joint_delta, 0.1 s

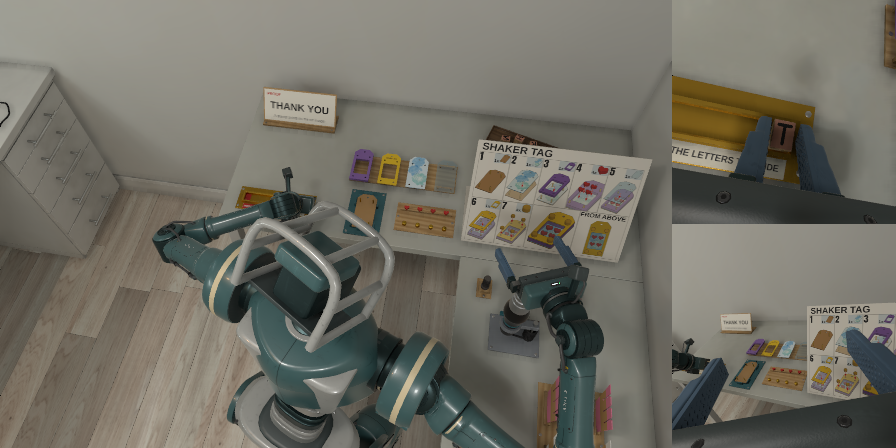R joints -47 75 89 128 -53 52 -14, 363 -294 419, 71 68 -20, 69 -72 0, 110. L joints 9 61 -23 130 -154 82 66, 434 341 34, 58 21 -78, 35 -94 1, 24. Torso joints 297. Base. Camera -284 -318 1434, 42 32 -85, 53 -85 -6

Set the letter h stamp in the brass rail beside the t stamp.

R500499500500500500499500 L515506509511521519496500 B500500500
